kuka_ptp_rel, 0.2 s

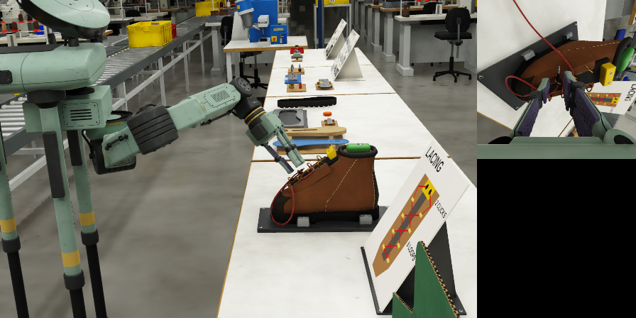R joints 71 110 -74 127 -107 93 0, 713 -114 153, 54 -40 -74, 63 -38 67, 24. Torso joints 617. Base. Camera 463 -1659 647, 7 95 -29, 100 -8 -5

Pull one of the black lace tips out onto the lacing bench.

PTP_REL {A1 -10.67, A2 4.39, A3 -8.17, A4 -1.73, A5 -4.30, A6 7.66, A7 10.81}
